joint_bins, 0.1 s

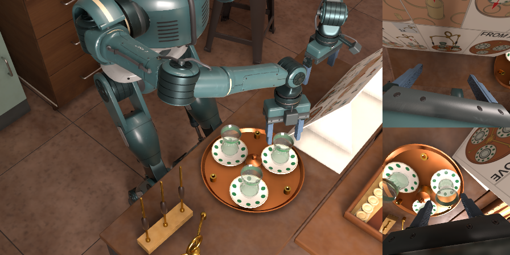R joints 99 0 -108 80 -88 77 -71, 476 48 113, 16 -9 -98, 50 87 0, 68. L joints 83 71 -85 121 -93 91 49, 378 302 131, -1 1 -100, 0 -100 -1, 110. Torso joints 328. Base. Camera 937 -657 1119, -49 41 -77, 64 76 -1

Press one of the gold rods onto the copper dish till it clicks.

132 138 130 138 130 130 129 66 128 128 128 128 128 128 128 255 128 128 128 128
